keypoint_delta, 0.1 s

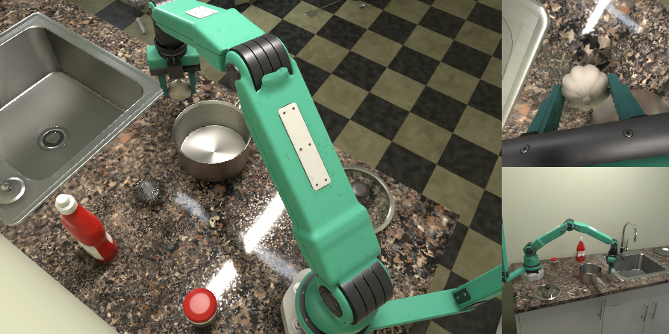R -148 707 661, 0 100 0, 98 0 18, 55. Camera 791, 3 85 53, 100 -4 0

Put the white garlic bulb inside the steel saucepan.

R515437478510500502492500498
